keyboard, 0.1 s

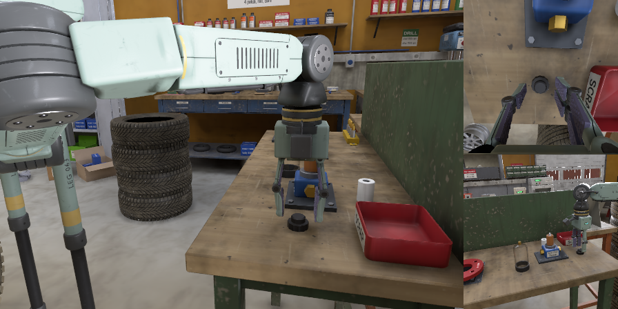R 112 237 511, 1 100 0, 98 -1 -20, 52. Camera 1157, -1 27 96, 100 2 0

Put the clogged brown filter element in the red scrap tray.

> d4 r20 w9 e9 l2
